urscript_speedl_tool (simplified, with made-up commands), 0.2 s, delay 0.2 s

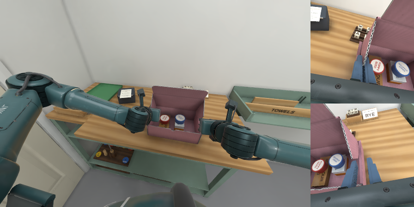R 226 336 322, 13 55 82, 99 -2 -15, 22. L -19 340 402, 18 52 83, 98 -1 -21, 2. Base. Camera 473, 0 60 80, 100 0 0

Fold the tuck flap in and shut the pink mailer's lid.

right: speedl(in_tool([0.121, 0.076, -0.007, 0.47, -0.27, -0.50]), a=5)
right: rq_move(84)
left: speedl(in_tool([0.000, 0.000, 0.000, 0.00, 0.00, 0.00]), a=5)
left: rq_move(248)
set_base([0.000, 0.000, 0.00])
